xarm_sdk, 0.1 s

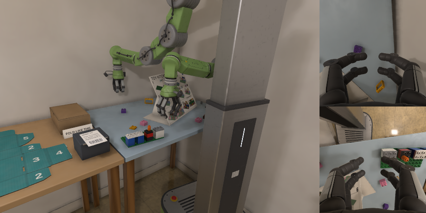R 89 236 117, 0 1 -100, -9 100 1, 40, tips 18 -28 147, 18 28 147, -18 28 147, -18 -28 146. L 541 366 123, -1 0 -100, 100 -4 -1, 23, tips 19 19 130, 18 -20 130, -18 -19 131, -18 19 131. Base. Camera -671 683 467, 84 -43 -34, -45 -89 3
right.set_servo_cartesian([88.7, 235.6, 117.5, 179.4, 0.1, -174.7])
right.set_gripper_position(269)
right.move_thumb(18.1, -28.2, 146.8)
right.move_index(18.4, 27.8, 146.9)
right.move_middle(-18.4, 27.6, 146.8)
right.move_ring(-18.4, -27.7, 146.5)
left.set_servo_cartesian([541.3, 365.6, 122.9, -179.3, 0.2, 87.9])
left.set_gripper_position(155)
left.move_thumb(18.5, 19.3, 130.4)
left.move_index(18.4, -19.7, 130.2)
left.move_middle(-18.4, -19.0, 130.5)
left.move_ring(-18.4, 19.3, 130.7)
base.move(0.0, 0.0, 0.0)

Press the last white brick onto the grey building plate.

right.set_servo_cartesian([99.6, 182.6, 114.1, 179.9, -0.1, -176.2])
right.set_gripper_position(284)
right.move_thumb(18.1, -29.0, 146.7)
right.move_index(18.4, 29.2, 146.9)
right.move_middle(-18.4, 29.0, 146.7)
right.move_ring(-18.4, -29.1, 146.4)
left.set_servo_cartesian([541.4, 366.2, 122.5, -179.4, 0.1, 87.9])
left.set_gripper_position(153)
left.move_thumb(18.5, 19.4, 130.4)
left.move_index(18.4, -19.2, 130.3)
left.move_middle(-18.4, -18.8, 130.1)
left.move_ring(-18.4, 19.3, 130.0)
